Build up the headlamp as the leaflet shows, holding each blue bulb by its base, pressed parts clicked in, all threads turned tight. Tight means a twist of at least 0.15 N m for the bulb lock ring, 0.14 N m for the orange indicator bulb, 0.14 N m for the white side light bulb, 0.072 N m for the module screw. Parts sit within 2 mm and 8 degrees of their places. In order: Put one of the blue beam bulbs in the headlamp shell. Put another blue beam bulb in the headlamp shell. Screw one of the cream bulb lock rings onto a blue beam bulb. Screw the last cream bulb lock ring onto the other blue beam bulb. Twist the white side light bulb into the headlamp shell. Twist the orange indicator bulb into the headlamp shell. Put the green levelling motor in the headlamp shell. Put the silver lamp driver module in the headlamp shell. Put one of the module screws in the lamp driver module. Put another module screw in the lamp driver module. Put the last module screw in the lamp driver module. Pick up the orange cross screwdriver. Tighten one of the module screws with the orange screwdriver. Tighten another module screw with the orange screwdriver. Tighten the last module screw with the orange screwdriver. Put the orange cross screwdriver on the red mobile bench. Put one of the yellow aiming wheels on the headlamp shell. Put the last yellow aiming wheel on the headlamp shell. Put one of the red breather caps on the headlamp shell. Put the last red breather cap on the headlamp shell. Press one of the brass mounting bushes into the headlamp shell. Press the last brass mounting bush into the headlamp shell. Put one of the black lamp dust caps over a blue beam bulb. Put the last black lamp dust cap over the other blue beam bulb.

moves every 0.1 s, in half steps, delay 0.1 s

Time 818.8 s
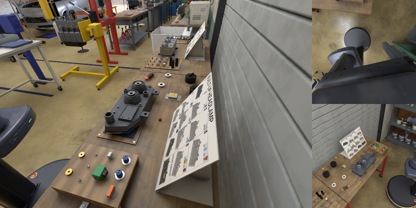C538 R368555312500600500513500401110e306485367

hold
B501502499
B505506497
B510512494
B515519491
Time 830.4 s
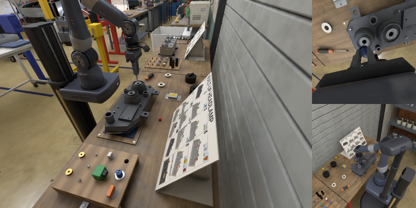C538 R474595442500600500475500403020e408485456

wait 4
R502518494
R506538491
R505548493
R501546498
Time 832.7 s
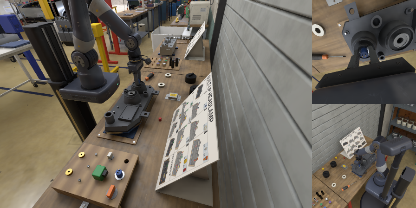C538 R474610441500600500475500403030e422487453

R499444497
R497434490
R498438478
R499460452
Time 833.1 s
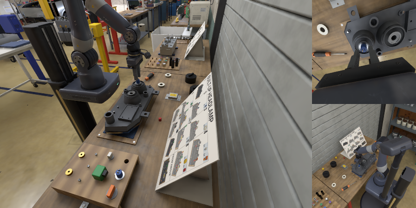C538 R474599440500600500475500403030e411485455

R497484426
R495502397
R494510379500500500503
R494512369
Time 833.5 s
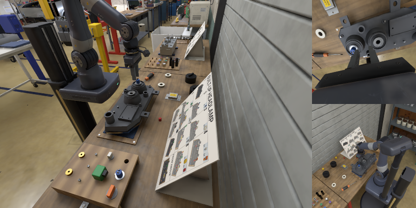C538 R474596422500600501475501403030e415486449

R493512370
R493512370
R494512369
R495512371
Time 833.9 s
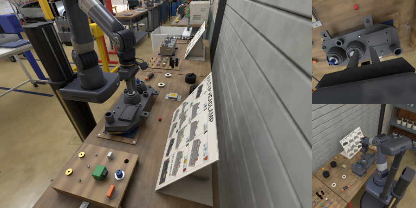C538 R473598394500600501475501403033e423490436

R494514369
R494514369
R494512373
R493512370
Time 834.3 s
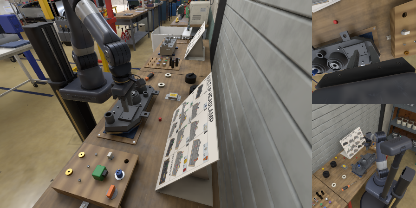C538 R472601365500600501475501403033e429498419

R493512370498500499503
R495512371
R496512374
R494512379
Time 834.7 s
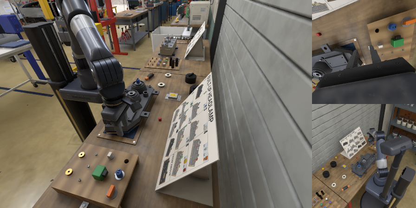C538 R471603337500600501475501403036e432512400

R494514390
R496526417
R498540445
R500546472
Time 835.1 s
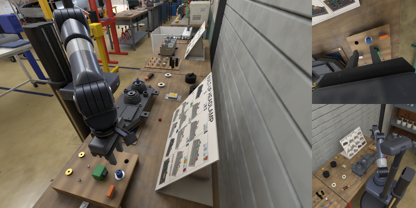C538 R470608315500600501475501403036e434528387

R499542491
R500526500
R499512502
R499504502
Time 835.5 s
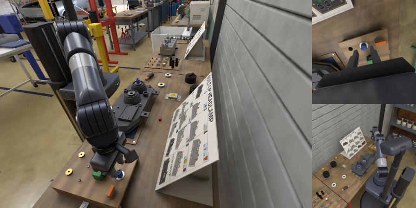C538 R470616313500600501475501403036e435532385

hold
hold
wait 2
R499498504
hold
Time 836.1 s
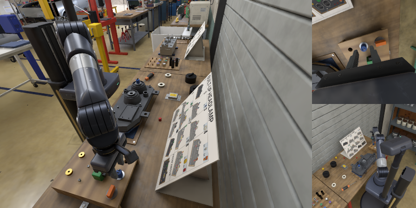C538 R470616313500600500475501403036e435532385

R499496504
hold
hold
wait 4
R499512504
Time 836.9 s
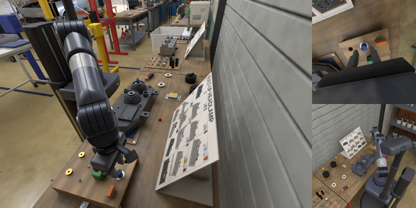C538 R470616313500600500475500403036e435531385

R496526505
R497530503
R499530502
R499528502
